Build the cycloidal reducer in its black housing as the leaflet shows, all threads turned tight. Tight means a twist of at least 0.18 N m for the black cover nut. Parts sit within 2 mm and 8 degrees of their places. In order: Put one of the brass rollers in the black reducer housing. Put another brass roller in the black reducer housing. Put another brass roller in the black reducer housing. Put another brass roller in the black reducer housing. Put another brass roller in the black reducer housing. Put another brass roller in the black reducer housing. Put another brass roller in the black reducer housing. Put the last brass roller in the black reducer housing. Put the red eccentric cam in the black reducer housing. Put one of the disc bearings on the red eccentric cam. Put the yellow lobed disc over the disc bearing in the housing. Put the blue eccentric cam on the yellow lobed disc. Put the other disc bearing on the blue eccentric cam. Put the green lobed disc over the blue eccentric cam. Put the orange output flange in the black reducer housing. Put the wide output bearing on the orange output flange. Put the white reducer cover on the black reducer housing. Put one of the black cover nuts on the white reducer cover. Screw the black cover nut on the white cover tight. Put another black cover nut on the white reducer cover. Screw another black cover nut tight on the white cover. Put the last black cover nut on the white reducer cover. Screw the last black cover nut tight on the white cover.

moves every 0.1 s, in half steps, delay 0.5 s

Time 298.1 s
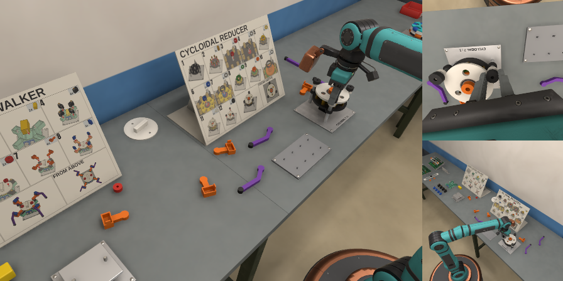C544 R613663477500600500426500432024

R500498492498646500500
R500498492498646500500
R500498492498646500500
R500498494498646502500
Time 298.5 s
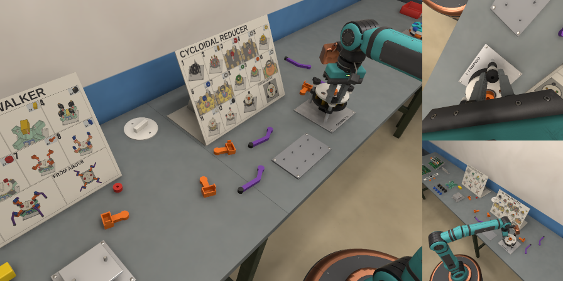C544 R613663477500600501400500508024

R498498494498646502500
R498498494500646502500
R498498494500646502500
R498498494500646502500
